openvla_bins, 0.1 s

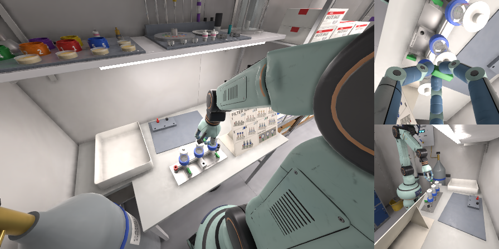R 85 75 603, -9 61 79, -46 -73 51, 10, tips 0 -13 146, 11 6 146, -12 7 145. Base. Camera 724, 0 -72 -69

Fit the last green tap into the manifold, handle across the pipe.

132 146 139 128 128 127 0 128 128 128 128 128 128 128 128 128 128 128 128
